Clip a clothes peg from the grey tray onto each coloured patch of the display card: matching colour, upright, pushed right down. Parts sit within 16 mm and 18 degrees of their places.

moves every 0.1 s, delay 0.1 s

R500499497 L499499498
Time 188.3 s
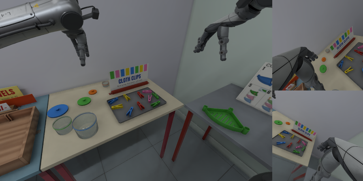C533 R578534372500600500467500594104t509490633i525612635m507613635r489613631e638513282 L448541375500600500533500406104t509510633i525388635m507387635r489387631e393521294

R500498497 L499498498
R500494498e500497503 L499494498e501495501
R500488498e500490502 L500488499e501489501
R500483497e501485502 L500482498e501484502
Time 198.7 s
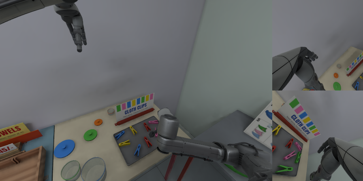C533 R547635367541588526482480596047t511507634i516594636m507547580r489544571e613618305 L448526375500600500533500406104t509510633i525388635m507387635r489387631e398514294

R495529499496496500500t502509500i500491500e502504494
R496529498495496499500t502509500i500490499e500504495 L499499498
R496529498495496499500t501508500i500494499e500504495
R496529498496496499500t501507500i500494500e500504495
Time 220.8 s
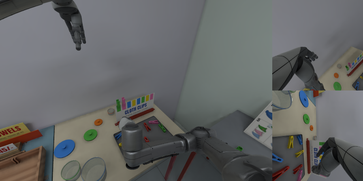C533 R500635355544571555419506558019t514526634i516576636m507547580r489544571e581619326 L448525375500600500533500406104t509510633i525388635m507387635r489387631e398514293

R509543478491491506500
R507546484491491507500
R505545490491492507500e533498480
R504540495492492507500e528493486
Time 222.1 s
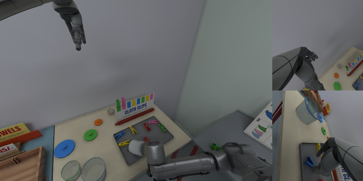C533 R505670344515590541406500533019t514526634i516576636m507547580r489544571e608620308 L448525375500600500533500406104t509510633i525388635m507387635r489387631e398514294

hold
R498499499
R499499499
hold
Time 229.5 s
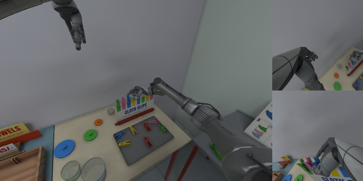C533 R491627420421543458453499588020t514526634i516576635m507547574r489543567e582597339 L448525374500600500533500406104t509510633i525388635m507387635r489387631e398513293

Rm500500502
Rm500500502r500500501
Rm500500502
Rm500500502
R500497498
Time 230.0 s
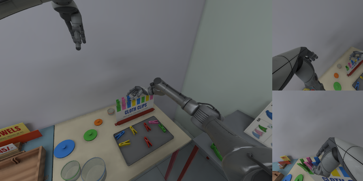C533 R491627419421543458453499588020t515526634i517576635m507547580r489543571e582597339 L448525374500600500533500406104t509510633i525388635m507387635r489387631e398513293

R500491497
R500484496501500499500
R502477489501500498500
R503474480501501497500
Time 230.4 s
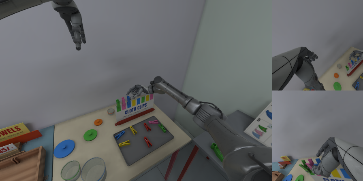C534 R492623418421545458453499588020t515526634i517576635m507547580r489543571e584596339 L448525374500600500533500406104t509510633i525388635m507387635r489387631e398513293

R504479467502502495500
R503487456503502493500e542482487
R501498451503502493500e538481487
R499507450503502493500e530486487
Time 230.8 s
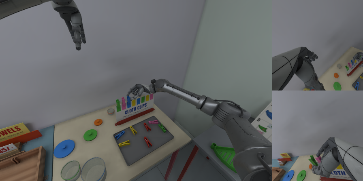C533 R493616404424553462455500590020t515526634i517576635m507547580r489543571e601589335 L448525374500600500533500406104t509510633i525388635m507387635r489387631e398513293

R498514451503502493500e522498486
R497518453502502493500e515512484
R496523457502502493500
R495527460503502493500
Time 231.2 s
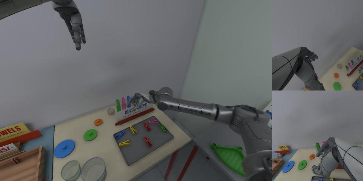C533 R493623384429563468459501591020t515526634i517576635m507547580r489543571e613588328 L448525374500600500533500406104t509510633i525388635m507387635r489387631e398514293

R495532464503502493500
R495536468503502493500
R496540474503502493500
R496542479503502493500
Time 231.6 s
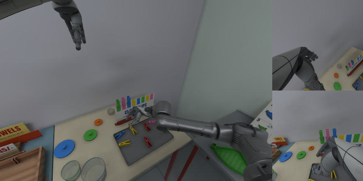C533 R492639370436572473462501593020t515526634i517576635m507547580r489543571e613603319 L448525375500600500533500406104t509510633i525388635m507387635r489387631e398514293

R497544484503502493500
R498545488503502492500
R498541492503502492500
R498534495503502493500
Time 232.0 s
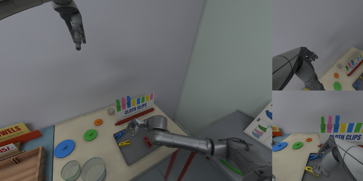C533 R491659364443580478465501594020t515526634i517576635m507547580r489543571e609617310 L448525375500600500533500406104t509510633i525388635m507387635r489387631e398514293

R498525498503502494500
R499518498502502495500
R499509498501501497500
hold
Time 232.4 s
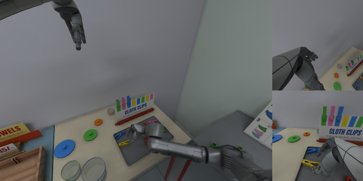C533 R491670363449584482468500595020t515526634i517576635m507547580r489543571e604624306 L448525375500600500533500406104t509510633i525388635m507387635r489387631e398514293

hold
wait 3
R500499500
hold
hold
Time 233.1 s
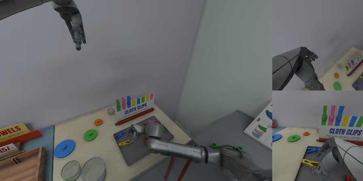C533 R491670364450585483468500595020t515526634i517576635m507547580r489543571e604624306 L448525375500600500533500406104t509510633i525388635m507387635r489387631e398514293

R500499499
hold
R500501499
R499508499501500500500
R499515499e495505498
R499516499
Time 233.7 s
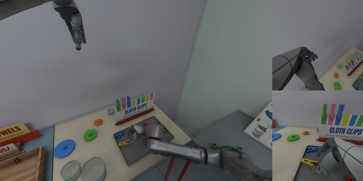C533 R491673364450585483468500595020t515526634i517576635m507547580r489543571e603625306 L448525375500600500533500406104t509510633i525388635m507387635r489387631e398514293

R500514499
R500511499t501503500i500496500
R500508499t501507501i500492500
R499504499t501510501i500490500
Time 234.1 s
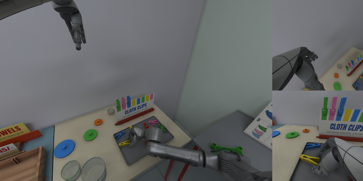C533 R491679364450585483468500595017t515527634i517574635m507547580r489543571e602627304 L448525375500600500533500406104t509510633i525388635m507387635r489387631e398513293

Rt502510500i501489500
Rt500506498i500494498
Rt502522492i504478491m500500498r500501498
Rt504537482i507464481m500500496r500500497
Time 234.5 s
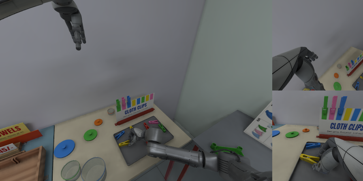C533 R491679364450585483468500595009t515532634i516568636m507547580r489543571e601628304 L448525375500600500533500406104t509510633i525388635m507387635r489387631e398514294

Rt505542478i508461478r500500497
R500497498t504536481i506467481m500500497r500500497
R500491498501500499500t502528487i505473486m500500497r500500497
R500483499501500497500t501520492i504480491m500500497r500500497
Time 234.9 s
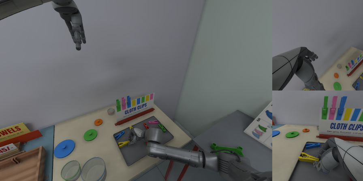C533 R491679364450585483468500595000t517540632i518561633m507547576r489544567e601628304 L448525375500600500533500406104t509510633i525388635m507387635r489387631e398514293

R499473499502500494500t500512496i502487495m500500497r500501497
R499465500504499491500t500515494i503485494m500500497r500501497
R500460501506498487500t501520492i504481492m500500497r500501497e497478528
R501457501507498484500t501525489i504476489m500500497r500501497e493474533
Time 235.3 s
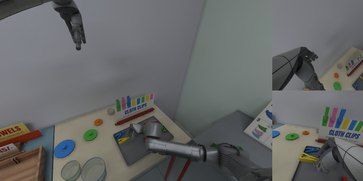C533 R492667364459590487467498594000t517540632i518562634m507548572r489545563e602624308 L448525375500600500533500406104t509510633i525388635m507387635r489387631e398514293

R501457503507498483500t502528487i503472486m500500497e489473535
R502457505507498483500t503531484i503469482m500501498r500502499e486472535
R503457508507498482500t504535481i505466479m500501498e484470535
R503458510507498482500t504535481e481469534
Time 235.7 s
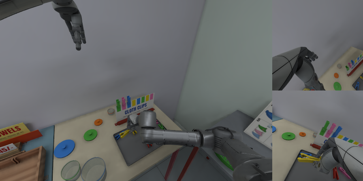C533 R494649367483599497464496593000t517540632i518561633m507548568r489546560e599613322 L448525375500600500533500406104t509510633i525388635m506387635r489387631e398514293

R503461514507498483500t504537480i507464479e480469531
R504463518507498483500t504537480e480468528
R505465521507498482500t504537480
R505468524508498482500t504537481i507463478
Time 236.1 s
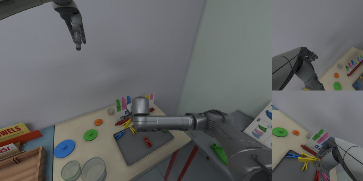C533 R497633375508599508461496592000t517541632i518561634m507549567r489547560e591600335 L448525374500600500533500406104t509510633i525388635m506387635r489387631e398514293

R504471528508498483500t503530486i506469483r500500499
R503475530507498483500t501522491i504476489m500501498r500501498
R503479533507498483500t500514495i502483493
R502484535508498484500t501517494i503482493m500500499
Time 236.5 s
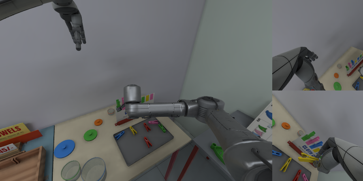C533 R500621388533592520457496590000t517540633i518561634m507549566r489547559e583587343 L448525374500600500533500406104t509510633i525388635m507387635r489387631e398514293

R500488537508498484500t501521492i504479491m500500501r500500501e477480512
R499491538508498483500t502525489i505476488e475481511
R497494538508498483500t503529486i506472485m500500501r500499501
R495498537508498484500t503532484i506469483
